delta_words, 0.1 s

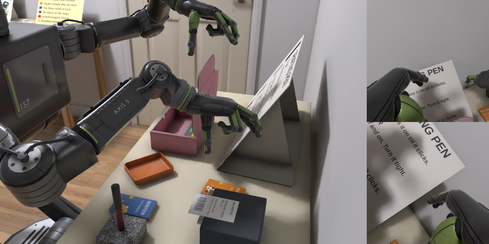R 102 424 658, 36 91 -19, 93 -36 8, 96, tips 15 -12 123, 23 106 124, 6 106 125, -10 40 66, -22 39 60. L 68 269 869, 17 85 -50, -89 35 30, 96, tips 15 12 123, 23 -106 124, 6 -106 125, -10 -40 67, -21 -39 59. Base. Camera 561, -1 49 87, 100 2 0

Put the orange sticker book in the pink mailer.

R left 20 down 8 near 3 tipaway 5 cw 11 tipleft 9t500500500i500500500m500500500r500500500l500500500 L right 0 tipaway 0t500500500i500500500r500500500l500500500
